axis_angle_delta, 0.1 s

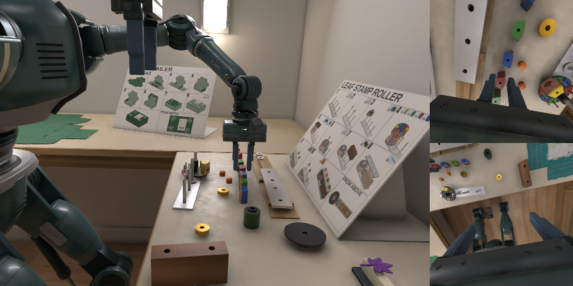R 317 -153 305, 0 0 -100, 0 -100 0, 110. L 526 108 36, 1 -1 -100, -100 3 -1, 25. Base. Camera 410 -676 328, 5 96 -28, 100 -4 3

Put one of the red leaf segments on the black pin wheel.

left position: 0.0 0.0 0.0; gripper: 2.2
base: 0.0 0.0 0.0
